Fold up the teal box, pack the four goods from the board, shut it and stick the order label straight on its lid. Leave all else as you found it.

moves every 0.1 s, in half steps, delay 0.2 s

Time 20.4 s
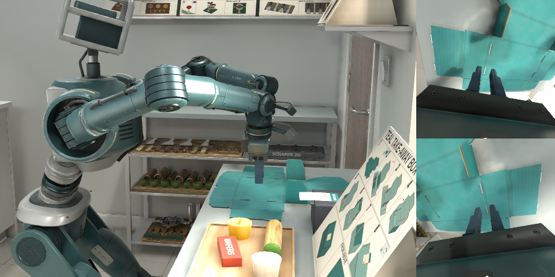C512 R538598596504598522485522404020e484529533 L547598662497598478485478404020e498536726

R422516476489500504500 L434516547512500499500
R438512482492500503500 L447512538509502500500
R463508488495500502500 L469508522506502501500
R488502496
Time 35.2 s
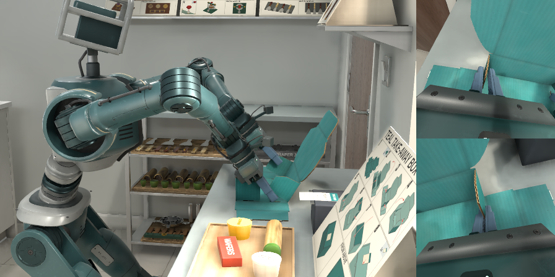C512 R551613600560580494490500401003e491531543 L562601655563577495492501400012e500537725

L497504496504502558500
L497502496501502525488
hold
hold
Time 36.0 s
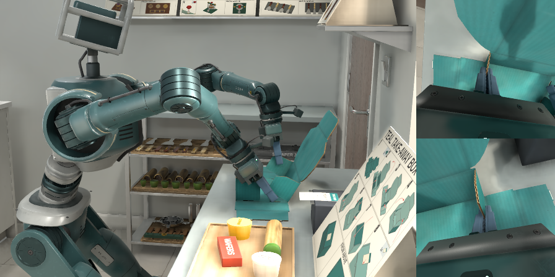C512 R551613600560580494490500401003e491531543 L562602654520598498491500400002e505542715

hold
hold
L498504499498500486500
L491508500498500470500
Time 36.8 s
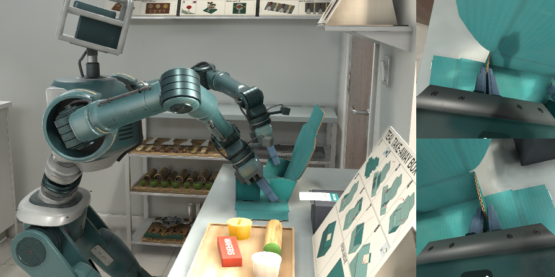C512 R551613599560580494490500401012e491531543 L559602654542590496491500400002e502541721

L492516503497500476500
R497518501500498500488 L497514501499500493500
hold
R497518501500500500500 L502510501
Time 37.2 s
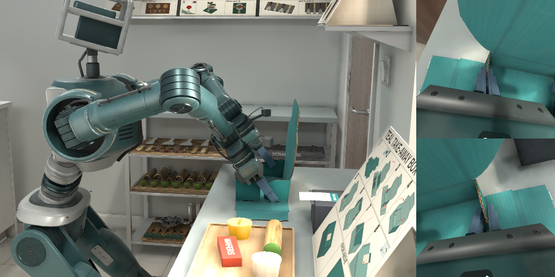C512 R551613599560580494490500401012e491531543 L557604655563578494490500400002e500542727

R496518498
hold
R496516498 L504508500502500510500
R496514498 L506506501502500519500
L507504499502500519500
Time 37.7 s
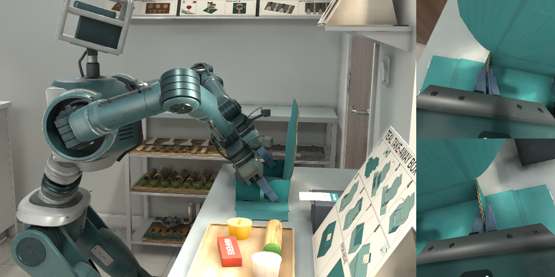C512 R551613600560580494490501401003e491531543 L557604655563578494490500400002e500542727

L506502501
R497514501
hold
hold
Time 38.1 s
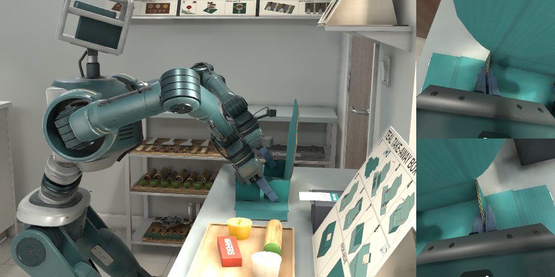C512 R551613599560580494489500401003e491531543 L557604654555583495490500401003e500541726

L501504503498498495500
R497518501498498499510 L497506501498498486500
L497508501498500486500
hold
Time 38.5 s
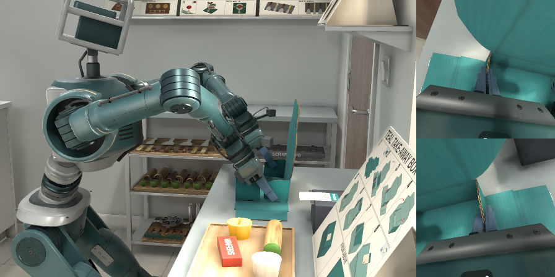C512 R551613599560580494490500401003e491531543 L557604654558582494490500400003e500541726

hold
L502506501500500500500
L499508502498500495500
L499510502497500487500
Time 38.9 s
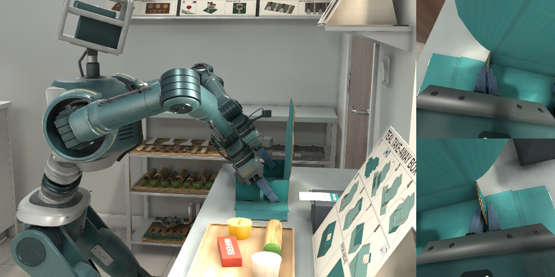C512 R551613599560579493489500401012e491531543 L557604654562579494490500400002e500542727

L499508502498498490500
hold
L502506501500500500500
R496518503500498500488
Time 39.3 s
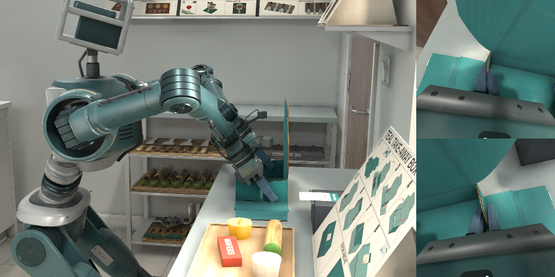C512 R551613599560579493490500401012e491531543 L556605655567574493490500400002e500543728

hold
R497518501
hold
hold
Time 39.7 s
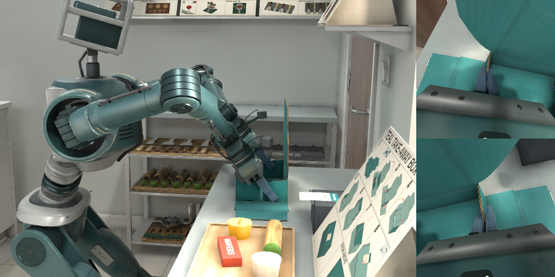C512 R551613600560580494490500401003e491531543 L556605655567574493490500401002e500543728

R498516499 L504504500501500507500
R498514499 L506500501503500517500e502486492
L507498499501498516500
L504498500500498509500
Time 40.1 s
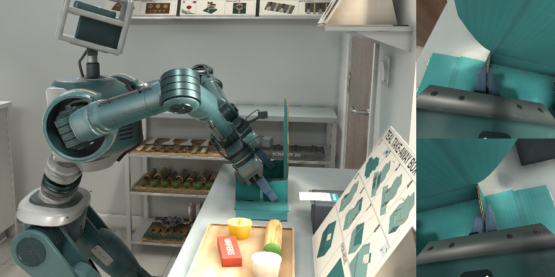C512 R551613599560580494489500401003e491531543 L556605655565576494490500401003e500543728

hold
hold
R497516501 L502500501498500499500
R497518501498498499510 L502502501498500495500
hold
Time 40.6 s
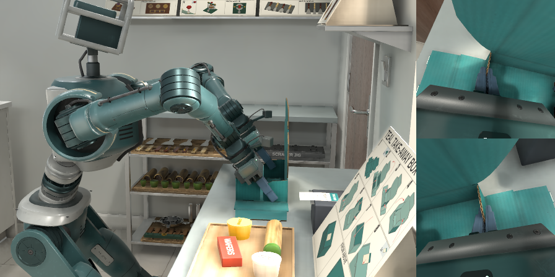C512 R551613599560580494490501401003e491531542 L557605654561579494490500400002e500541726

R497518501
hold
R497518501500498500488
hold
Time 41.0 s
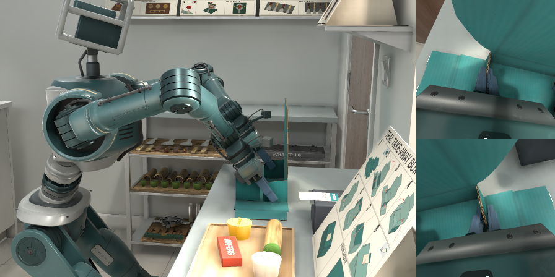C512 R551613599560580494490500401012e491531542 L557605655562578494490500401002e500542727

hold
hold
hold
R498516499 L504498500500498504500
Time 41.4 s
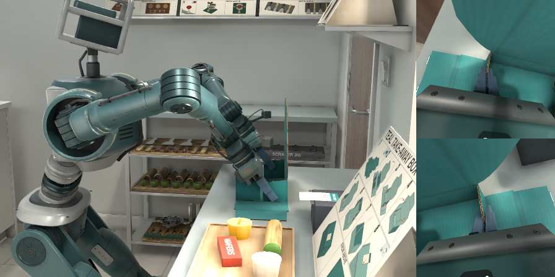C512 R551613600560580494490501401003e491531542 L557605655562578494490500401002e500542727

R498514499 L504496500501498512500
hold
hold
L502500501
hold
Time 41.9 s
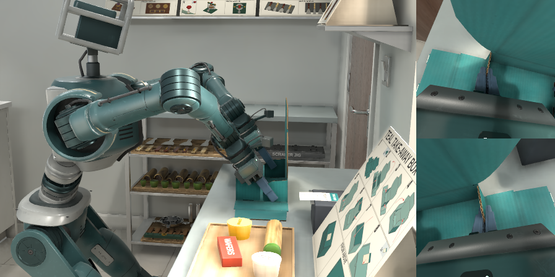C512 R551613600560580495490501401003e491531542 L557605654559581495490501400002e500541726

R496514498497498501510
hold
R498516499 L502498501498500504500
L503498499498500504500
L504496497498500504500
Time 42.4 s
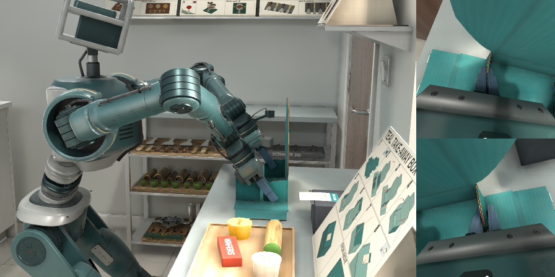C512 R551613599560580494490501401012e491531542 L557605655557582495490501400002e500541726

L504498497498500504500
hold
hold
R497516501498500499488
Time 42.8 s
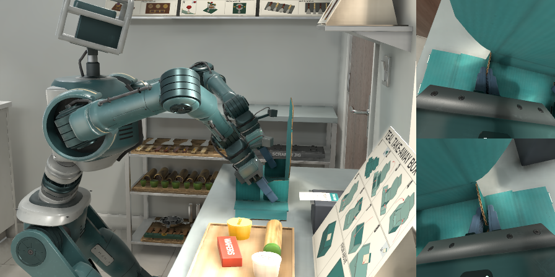C512 R551613599560580494490500400012e491531542 L557604655554584496491501400002e500540725

hold
R497516501500500500500
hold
hold
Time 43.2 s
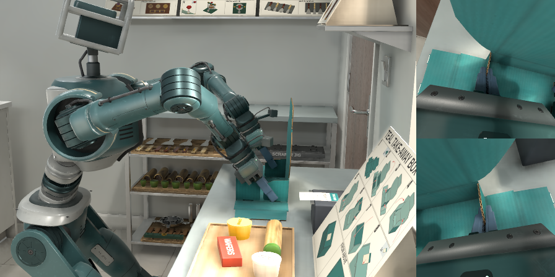C512 R551613600560580494490500400003e491531543 L558604655554584495490500400002e501541725

hold
R496514498 L500498500498500499520
R496512498 L500496500
hold
L497496501500500500516
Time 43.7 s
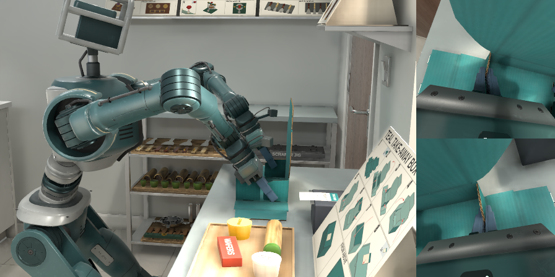C512 R551613600560580494490501401003e491531542 L558604654554584495490500400010e500541725

L487478503500500504500
L476460503502500510500
L471452503503500513500
L475456510502500514500e484470510
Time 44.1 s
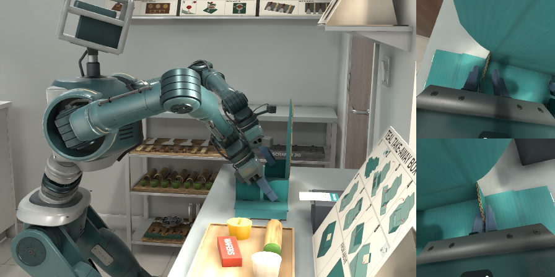C512 R551613600560580494490501401003e491531542 L556600655553585495491500400030e500539726

L487474547502500519500
L499496587503500526500
L504506603502500528500
L503510605503500529500
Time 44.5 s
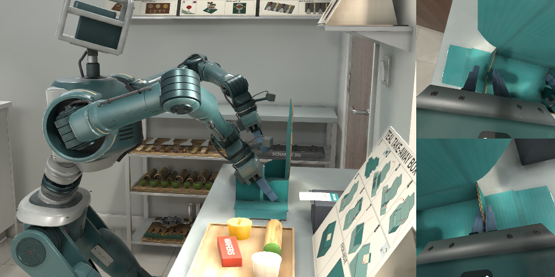C512 R551613600560580494490501401003e491531542 L551593662541591496491500400030e496534730

L505522601503500529500
L506538595503500529500
L505554579503500529500e497520510
L505562565504500527500
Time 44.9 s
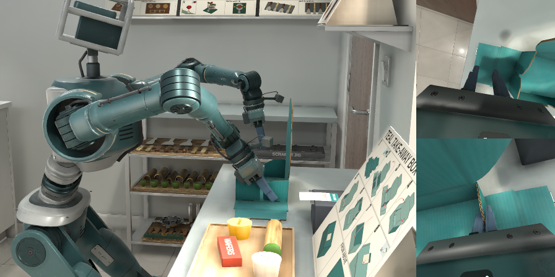C512 R551613600560580495490501401003e491531542 L552596685520598498491499400030e489539740

L507556548503500520500
L505546534502500514500
L503526517503500508500
L502508505501500503500
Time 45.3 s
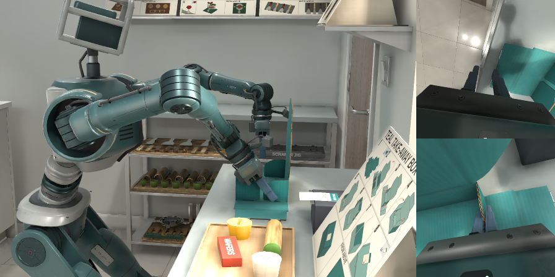C512 R551613600560580495490501401003e491531542 L553608698503600499491500400030e490544742

L502500501
L502500501500500500500
hold
L501502498
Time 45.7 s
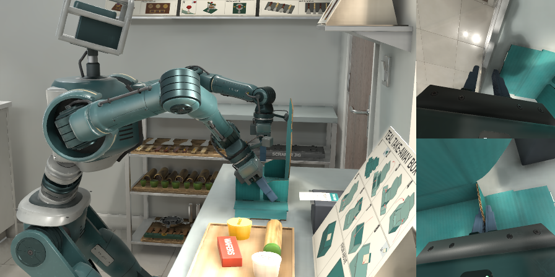C512 R551613600560580495490501401003e491531542 L553610700500600500490500400030e491545741

R498512499503500499500 L500508496
R498510499507500499500 L502512492
R498512499510498498500 L503514490
R498512499513498497500 L501512489
L499496484
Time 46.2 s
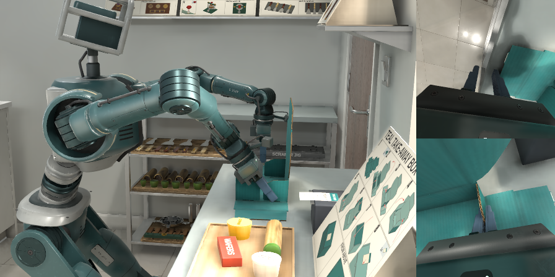C512 R551613600560580496490503401003e491532541 L553612699500600500490500400030e491546741

R498512499 L499478479
L501470485
L499472488
L498472486
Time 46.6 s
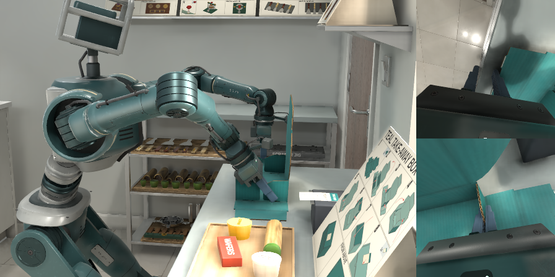C512 R551612599561579501490509401003e490533538 L553611696500600500490500400029e492546739

L497474483
R498512499496500500500 L498480477
R498512499491500500500 L498488470
R499512502491498500500 L497496467
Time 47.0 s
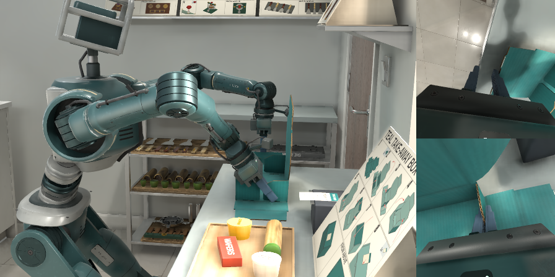C512 R551612599561579500490508401003e490533539 L553605694500600500491500400029e492543739

R499512502493498501500 L497498467497500501509
R499512502496498500500 L497488458486504502500
L497480449471506503518e499500502
L495480453459504506500
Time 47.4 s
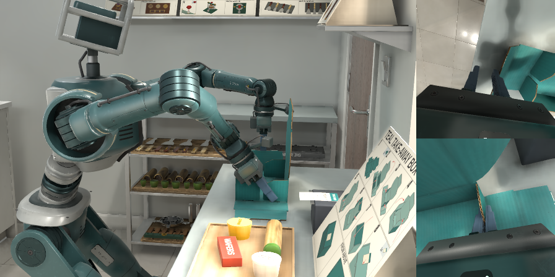C512 R551613599560580495490501401003e491532542 L552603688500600500491500400030e494542736

L496486460448500505511
L498494463443500502500
L500500460442502500506
L502504452442504495500
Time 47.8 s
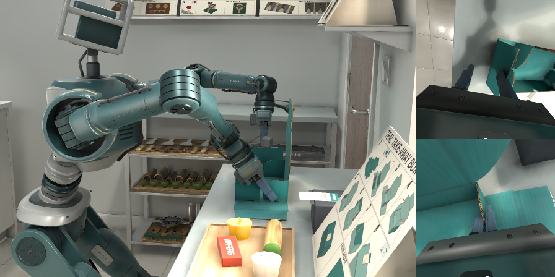C512 R551613599560580495491501400003e491531542 L551599678497596471489470405056e492545739

L505508446446504488490
L507504443461502480500
L508496441482500473481e498510504
L507492443508496466500e505478496
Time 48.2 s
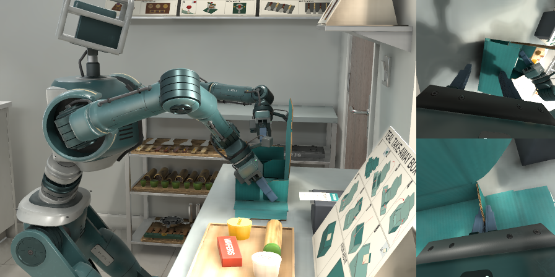C512 R551613599560580495490501400003e491531542 L551599668499574433484434427060e488557745

L504492448530490464494e512452486
L502496461540484466500
L502500474545480469500
L502506487546478472500
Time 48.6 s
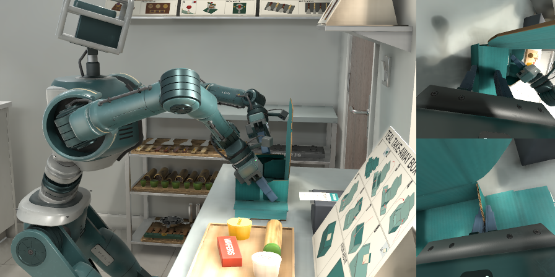C512 R551613599560580494490500400003e491531542 L552597656518574435470441425038e489553744

L503510495545474473500
L503520499544472475500
L502532501539472477500
L504550502523482480500
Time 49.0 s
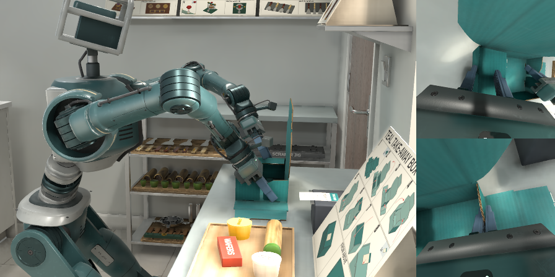C512 R551613599560580494490500400003e491532542 L552598652545584468475477406038e493540736

L505558503512490486500
L505542512
L505516516503498499462
L506504519
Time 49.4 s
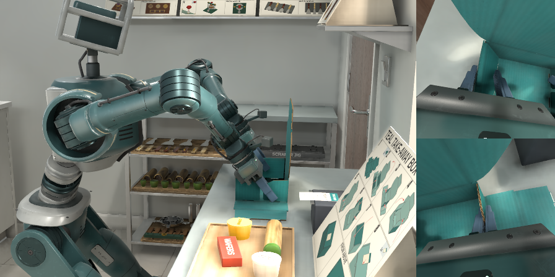C512 R551613599560580494490501400003e491532542 L552606652561579492487499401038e500539725

L505502516500500500500
L504502513
hold
hold
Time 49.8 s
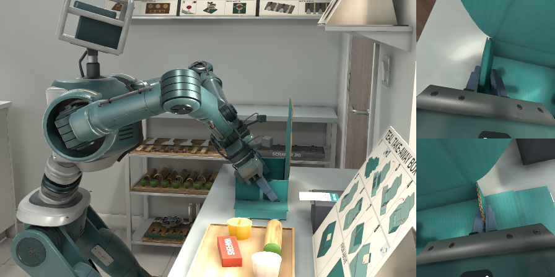C512 R551613600560580495491501400003e491532543 L553608654561579492487499401024e499540727

hold
hold
hold
hold
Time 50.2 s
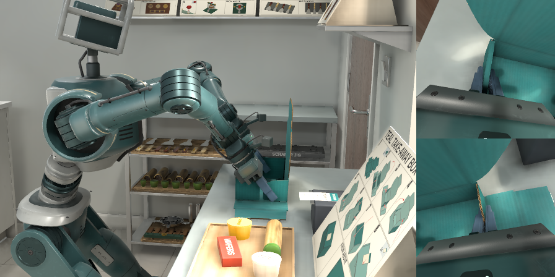C512 R551613600560580495491501400003e491532542 L553608656561578492488499401010e499540728

hold
L503518499
L503532499
R500512496 L501544498
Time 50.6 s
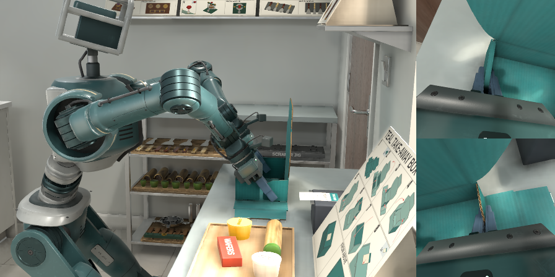C512 R551613600560580495491501400003e491532542 L553608656562578493489501401009e499540728

L500554500
L500550500
R502510496 L500540500
R502508496 L500526500
